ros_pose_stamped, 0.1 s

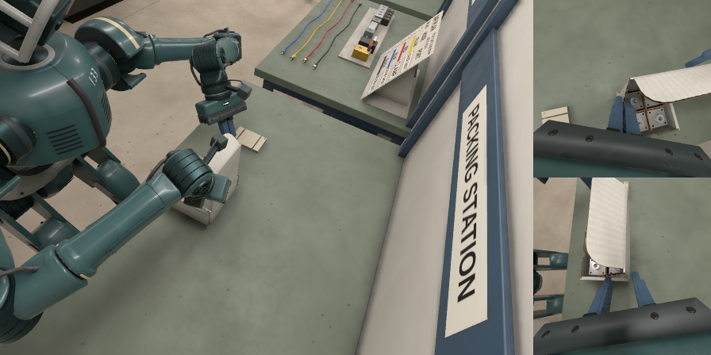R 441 -18 153, -7 50 -87, 99 14 0, 34. L 427 138 155, 44 -23 -87, -47 -88 -1, 2. Base. Camera 630 -414 747, -11 64 -76, 92 35 16
right_pose: {position: {x: 0.4412, y: -0.0184, z: 0.1533}, orientation: {x: -0.632, y: -0.731, z: -0.171, w: 0.194}}
right_gripper: {position: 0.0339}
left_pose: {position: {x: 0.4274, y: 0.1384, z: 0.1553}, orientation: {x: 0.937, y: -0.237, z: 0.251, w: 0.059}}
left_gripper: {position: 0.0017}
base: {forward: 0.0000, left: 0.0000, turn_left: 0.000}

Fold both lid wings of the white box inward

right_pose: {position: {x: 0.4385, y: -0.0108, z: 0.1509}, orientation: {x: -0.632, y: -0.730, z: -0.172, w: 0.196}}
left_pose: {position: {x: 0.4257, y: 0.1335, z: 0.1573}, orientation: {x: 0.949, y: -0.181, z: 0.255, w: 0.046}}
left_gripper: {position: 0.0000}
base: {forward: 0.0000, left: 0.0001, turn_left: 0.000}
